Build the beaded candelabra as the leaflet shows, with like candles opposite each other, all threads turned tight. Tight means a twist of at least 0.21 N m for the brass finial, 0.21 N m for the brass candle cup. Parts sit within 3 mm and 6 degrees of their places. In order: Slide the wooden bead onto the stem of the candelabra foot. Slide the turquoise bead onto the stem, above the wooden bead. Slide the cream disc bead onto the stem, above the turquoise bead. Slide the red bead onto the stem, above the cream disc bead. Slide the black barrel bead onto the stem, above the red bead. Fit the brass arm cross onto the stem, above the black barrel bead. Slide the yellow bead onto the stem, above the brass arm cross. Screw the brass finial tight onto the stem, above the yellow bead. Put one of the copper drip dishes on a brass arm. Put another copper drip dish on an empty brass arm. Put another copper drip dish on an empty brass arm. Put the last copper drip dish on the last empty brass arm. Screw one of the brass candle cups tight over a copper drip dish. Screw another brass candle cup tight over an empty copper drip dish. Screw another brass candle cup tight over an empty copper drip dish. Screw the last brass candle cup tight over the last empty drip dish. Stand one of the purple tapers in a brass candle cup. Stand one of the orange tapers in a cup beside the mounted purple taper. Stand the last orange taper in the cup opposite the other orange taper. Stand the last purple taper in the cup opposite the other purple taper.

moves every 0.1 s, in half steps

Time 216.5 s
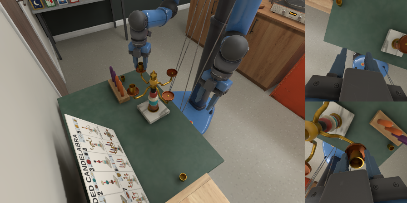C550 R485631418500600500402500517038e521588488 L550624351480597483434500575043e593598427

R498500501500398500500
R500500500500396500500
R500500500500396500500
R500498500500396500500
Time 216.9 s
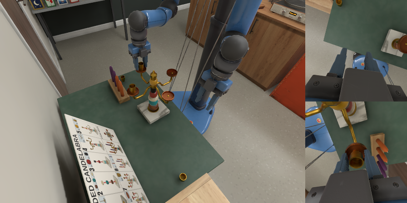C550 R485632418501600500418500443038e521588488 L550624351480597483434500575043e593598427

R500498500498398501500
R500500500498398501500
R501500502500396500500
R501500502500396500500
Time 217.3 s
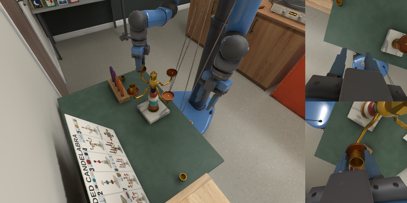C550 R485631418500600500483500401038e521588488 L550624351480597483434500575043e593598427

R500500500500398500500
R500500500500398500500
R500498500500400500481
R500498500498416501500
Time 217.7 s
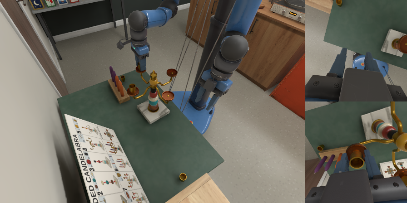C550 R485631418500600500557500418038e521587488 L550624351480597483434500575043e593598427

R500500500498442501500
R501500502500486500500
R501500502500530500500
R501500502500570500500
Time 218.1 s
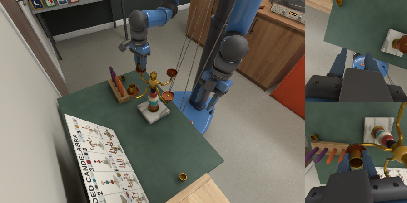C550 R485631418500600500568500426029e521588488 L550624351480597483434500575043e593598427

R501500502500596500500
R501500502500606500500
R501500502500606500500
R501500502500606500500
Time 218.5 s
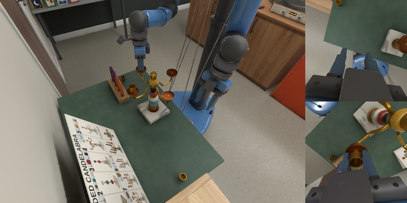C550 R485631418500600500498500400029e521588488 L550624351480597483434500575043e593598427

R501500502500606500500
R500500500500606500500
R500500500500608500500
R500500500500608500500
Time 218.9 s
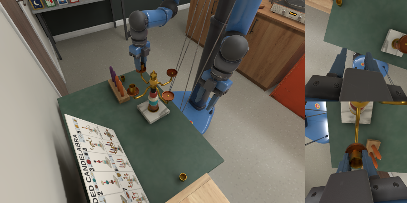C550 R485631418500600500426500433029e521588488 L550624351480597483434500575043e593598427

R500500500499608498500
R500500500499606498500
R500500500500606500500
R500500500500608500500
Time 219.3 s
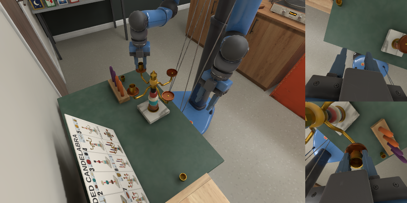C550 R485632418500600500400500508029e521588488 L550624351480597483434500575043e593598427

R500500500500608500500
R500500500500606500500
R500500500500606500500
R500500500500608500500
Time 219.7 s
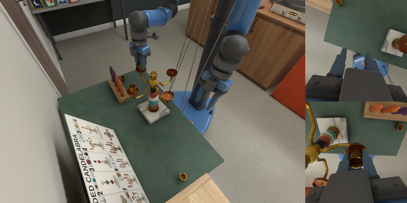C550 R485632418500600500437500578029e521587488 L550624351480597483434500575043e593598427

R500500500500608500500
R498500501500608500500
R501500502500608500500
R500500500500610500500
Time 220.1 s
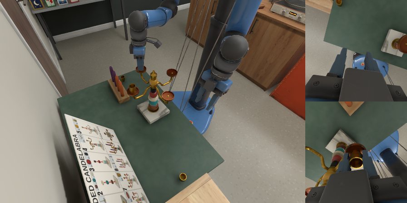C550 R485632418500600500512500599030e521588488 L550624351480597483434500575043e593598427

R500500500500606500500
R498500501500588500500
R498500501501566502500
R500500500501536502500
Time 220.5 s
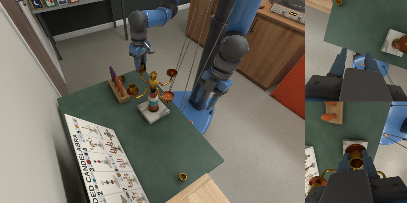C550 R485632418500600500570500572030e521588488 L550624351480597483434500575043e593598427

R500500500500512500500
hold
hold
R500500500500502500514
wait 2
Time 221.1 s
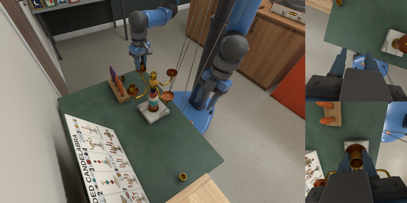C550 R485632418500600500573500568029e521588488 L550624351480597483434500575043e593598427

hold
hold
hold
hold
hold
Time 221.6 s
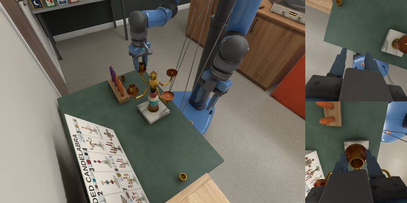C550 R485632418500600500574500568043e521588488 L550624351480597483434500575043e593598427

R500482500500498500500
R498466501500494500500
R486458511502486503500
R468462528505480506500
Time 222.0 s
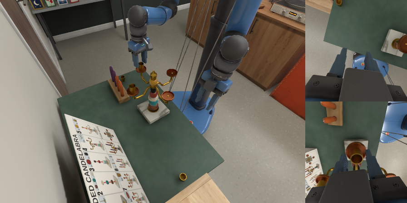C550 R484626419499600501570500571043e520587487 L550624351480597483434500575043e593598427

R452482548506474508500
R445506566507468509500
R446524581507466509500
R453534588506466508500
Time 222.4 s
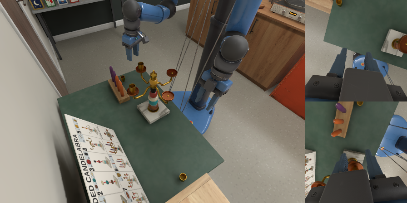C550 R473626433492600504552500586043e520590494 L550624351480597483434500575043e593598427

R461542592503466508500
R468546594503464508500
R476548595503464508500
R480550595502466506500
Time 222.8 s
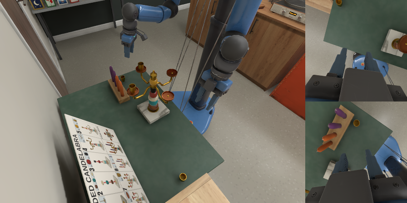C550 R465636454486599504527500596043e526595509 L550624351480597483434500575043e593598427

R486552592502466506500
R491554589501464507500
R497556584501464507500
R498558578501464507500
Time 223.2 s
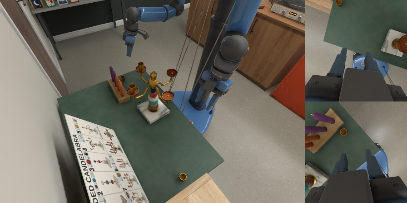C550 R463648473481598500500501600043e537598523 L550624351480597483434500575043e593598427

R500562571501464507500
R502566564501466507500
R502566554499468508500
R502560544498472507500
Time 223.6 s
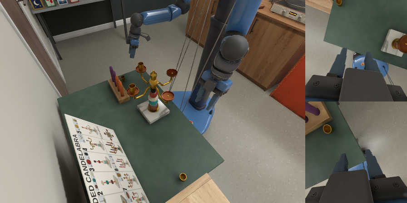C550 R464662488477597494474500597043e547597529 L550624351480597483434500575043e593598427

R504544530500480503500
R503526520501488502500
hold
R501502504
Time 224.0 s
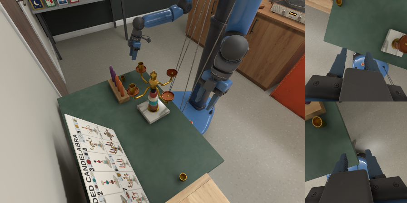C550 R464669492476597491464500593043e550597530 L550624351480597483434500575043e593598427

R500500500
hold
hold
B504505500
B512515500
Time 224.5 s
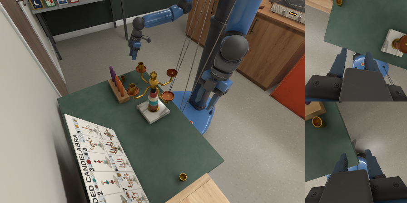C550 R464669492476597491464500593043e550597529 L550624350480597483434500575043e593598427

B520525500
B526533500
L499508486502500499500 B531539500
B534543500
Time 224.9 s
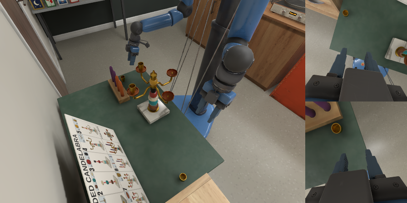C550 R462669475476597491464500593043e548597511 L548624333480597483434500575043e591598409

B534543500
B533540500
B529536500
B523529500
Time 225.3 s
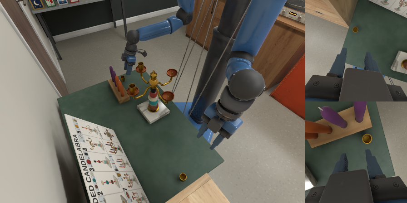C550 R459669451476597491464500593043e545597489 L544624309481597483434500575043e588598387

B516521500
B509511500
hold
hold
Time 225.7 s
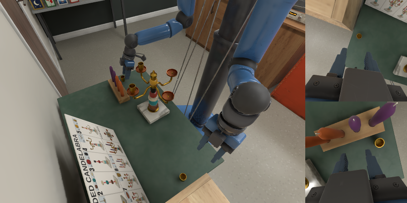C550 R458669443476597492464499593043e544597481 L544625301481597483434500575043e587598379

hold
hold
hold
hold
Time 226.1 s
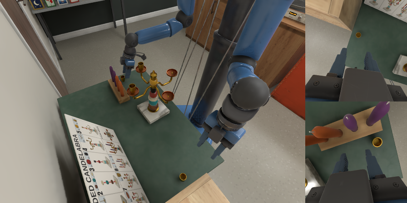C550 R458669445476597491464500593043e544597482 L544624303481597483434500575043e587598380

hold
hold
hold
L497512505502498496500
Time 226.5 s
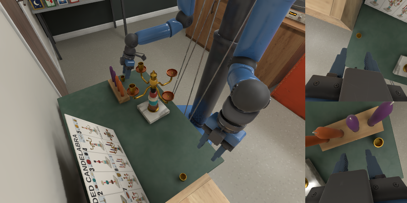C550 R458669444476597491464500593043e544597481 L544624303481597483434500575043e587598379

L491534505505494493500
L484562502508486494500
L478584502508478494500
L474594503506472495500
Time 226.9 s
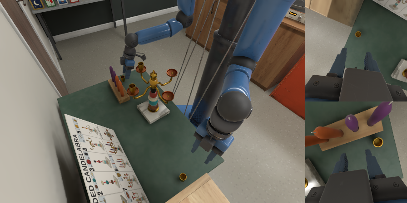C550 R458669444476597491464500593043e544597481 L540637303487598486427500568043e586598379

L471596502503468498500
L472598500503466498500
L475598494506468495500
L483598488512472493500
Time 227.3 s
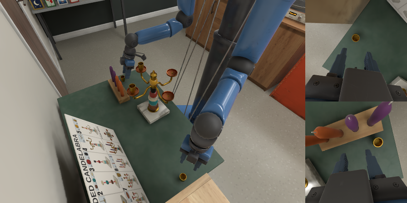C550 R458669445476597491464500593043e544597481 L534658303494599488413501549043e583597376

L492598486515476493500
L499584486516478495500
L504566489513482497500
L503544495506490498500
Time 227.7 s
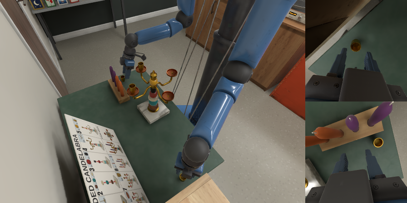C550 R458669444476597491464500593043e544597481 L534678300500600499406500533043e576594365

L503526500
L500510500
hold
L500500500
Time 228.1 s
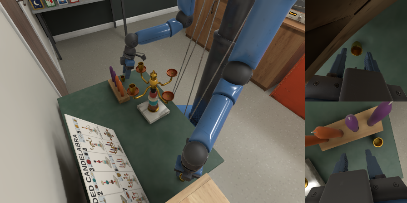C550 R458669445476597491464500593043e544597481 L534681300500600499405500532043e575594363

hold
hold
hold
L499510498
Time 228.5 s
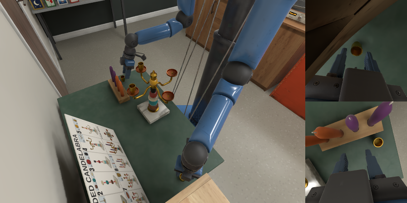C550 R458669444476597491464500593043e544597481 L534682300500600499405500532043e575594363

L498520497501500502500
L498530497
L498536497
L500532500
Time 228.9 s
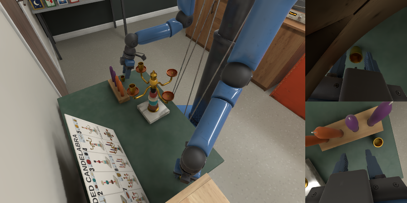C550 R458669444476597491464500593043e544597481 L533689300500600500405500532043e573592359

L500518500
L500508500
hold
hold
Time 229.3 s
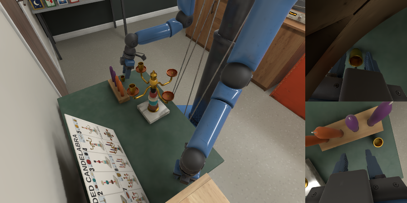C550 R458669444476597491464500593043e544597481 L533690300500600500405500532043e572592357

L500498500500500500479
hold
hold
hold
hold
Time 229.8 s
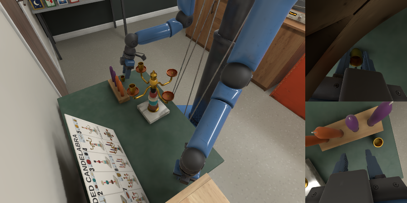C550 R458669444476597491464500593043e544597481 L533690300500600500405500532029e572592358

hold
hold
L500500500500500500490
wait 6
L500486500
L498470504500496500500
L493448521500486500500
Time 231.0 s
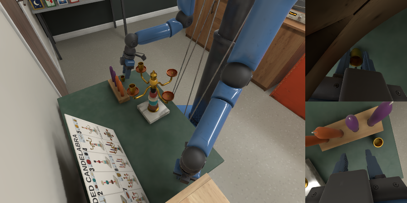C550 R458669444476597491464500593043e544597481 L533687300500600500405500531029e573593360

L489430537500476500500
L484418544500468500500
L476412544502466499500
L475408540502466499500
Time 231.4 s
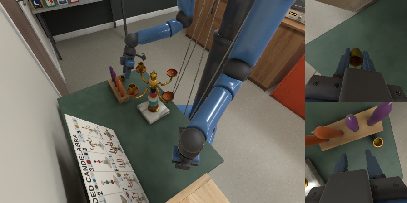C550 R458669445476597491464500593043e544597481 L530670309500600500400500510029e578596370

L478408533502468499500
L484418528502472499500
L489430524500476500500
L496452518500482500500
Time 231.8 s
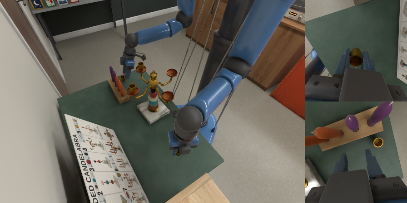C550 R458669444476597491464500593043e544597481 L526652315500600499401500488029e580597374

L500472513502490499500
L501486504
L500494500501498502500
hold
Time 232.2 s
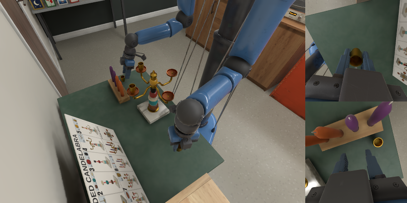C550 R458669444476597491464500593043e544597481 L526648317500600500401500483029e580597375

L500500500
hold
B498497502
B494492505
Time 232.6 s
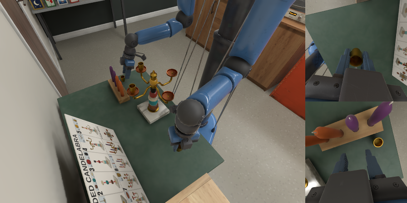C550 R458669444476597491464500593043e544597482 L526648317500600500401500483029e580597375

B489485508
B485480511
B482474514
B479470517
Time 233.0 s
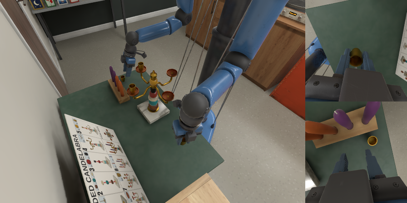C550 R459669451476597490461500592043e543597491 L531648325500600501402500480029e583597386

B476466519
B474463520
B473461521
B472460523
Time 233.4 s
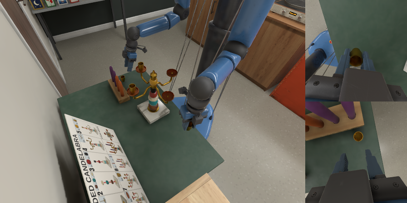C550 R459669463477597489456500590043e541597508 L539648342500600500403500474029e588597406

B471459523
B471459522
B473462521
B475465520
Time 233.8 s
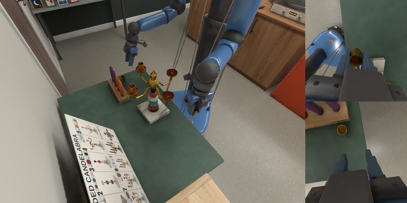C550 R460669477478597487450500586043e538597527 L548648362500600500405500467029e592597428

B477467518
B480471516
B484477513
B487483510
